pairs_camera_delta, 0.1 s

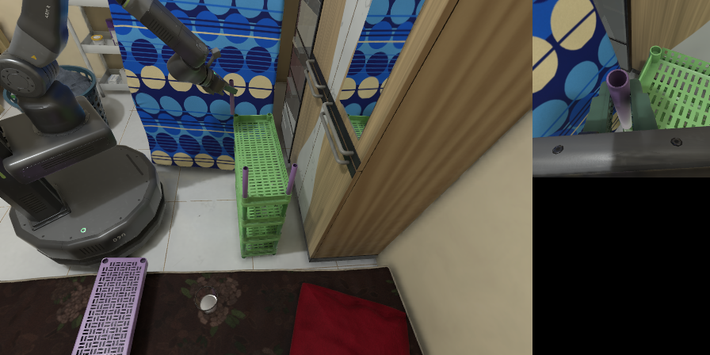R -130 -338 975, 58 5 81, 60 64 -47, 15. Camera 1055, 8 -63 -77

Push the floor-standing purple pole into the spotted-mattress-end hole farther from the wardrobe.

position x=+13 y=-10 z=+12 rotation rx=+0.2 ry=-0.7 rz=-0.8 grip=-15
